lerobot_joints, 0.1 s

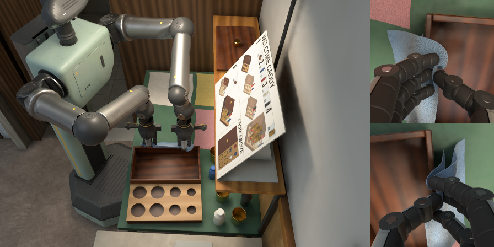R joints 109 17 -112 121 -66 7 76, 400 -43 902, -1 1 -100, -44 90 2, 0, tips 0 3 142, 23 4 144, 0 20 147, -23 1 145. L joints 107 8 -117 89 -66 17 -73, 539 22 898, 0 0 -100, 45 -89 0, 0, tips 0 10 142, 23 -1 144, 0 -6 149, -23 -2 144. Torso joints 705. Base. Camera 908 -696 2065, -28 55 -78, 89 45 0
{"right_j1.pos": 109.0, "right_j2.pos": 17.2, "right_j3.pos": -112.4, "right_j4.pos": 121.0, "right_j5.pos": -65.9, "right_j6.pos": 7.3, "right_j7.pos": 75.8, "right_grip.pos": 0, "right_thumb_x.pos": 0.0, "right_thumb_y.pos": 3.0, "right_thumb_z.pos": 141.9, "right_index_x.pos": 23.0, "right_index_y.pos": 4.1, "right_index_z.pos": 144.2, "right_middle_x.pos": 0.0, "right_middle_y.pos": 20.4, "right_middle_z.pos": 146.8, "right_ring_x.pos": -23.0, "right_ring_y.pos": 0.8, "right_ring_z.pos": 145.4, "left_j1.pos": 107.1, "left_j2.pos": 8.4, "left_j3.pos": -117.2, "left_j4.pos": 89.2, "left_j5.pos": -65.6, "left_j6.pos": 17.1, "left_j7.pos": -72.8, "left_grip.pos": 0, "left_thumb_x.pos": 0.0, "left_thumb_y.pos": 10.1, "left_thumb_z.pos": 141.8, "left_index_x.pos": 23.0, "left_index_y.pos": -1.1, "left_index_z.pos": 143.8, "left_middle_x.pos": 0.0, "left_middle_y.pos": -5.5, "left_middle_z.pos": 149.0, "left_ring_x.pos": -23.0, "left_ring_y.pos": -2.4, "left_ring_z.pos": 144.3, "t1.pos": 705.0, "forward.pos": 0.0, "left.pos": 0.0, "turn_left.pos": 0.0}

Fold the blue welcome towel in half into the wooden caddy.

{"right_j1.pos": 108.9, "right_j2.pos": 19.0, "right_j3.pos": -113.2, "right_j4.pos": 121.1, "right_j5.pos": -65.8, "right_j6.pos": 6.9, "right_j7.pos": 73.9, "right_grip.pos": 0, "right_thumb_x.pos": 0.0, "right_thumb_y.pos": 9.1, "right_thumb_z.pos": 138.3, "right_index_x.pos": 23.0, "right_index_y.pos": 3.6, "right_index_z.pos": 143.5, "right_middle_x.pos": 0.0, "right_middle_y.pos": 12.1, "right_middle_z.pos": 144.5, "right_ring_x.pos": -23.0, "right_ring_y.pos": -1.9, "right_ring_z.pos": 143.3, "left_j1.pos": 106.4, "left_j2.pos": 6.3, "left_j3.pos": -117.3, "left_j4.pos": 86.5, "left_j5.pos": -65.6, "left_j6.pos": 17.6, "left_j7.pos": -73.1, "left_grip.pos": 0, "left_thumb_x.pos": 0.0, "left_thumb_y.pos": 5.9, "left_thumb_z.pos": 140.5, "left_index_x.pos": 23.0, "left_index_y.pos": -1.2, "left_index_z.pos": 143.7, "left_middle_x.pos": 0.0, "left_middle_y.pos": 7.5, "left_middle_z.pos": 142.9, "left_ring_x.pos": -23.0, "left_ring_y.pos": -2.1, "left_ring_z.pos": 144.2, "t1.pos": 705.0, "forward.pos": 0.0, "left.pos": 0.0, "turn_left.pos": 0.0}
